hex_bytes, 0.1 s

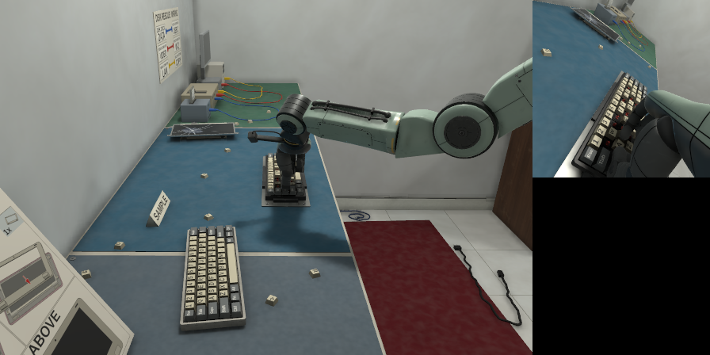R 54 478 1025, 0 100 0, 6 0 100, 6, tips 23 38 129, 24 73 132, 8 53 79, -14 51 71. Base. Camera 505, 0 41 91, 100 0 0

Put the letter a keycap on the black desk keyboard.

800800800800800800F148008008008008008008007FF80D8007FA811800800800
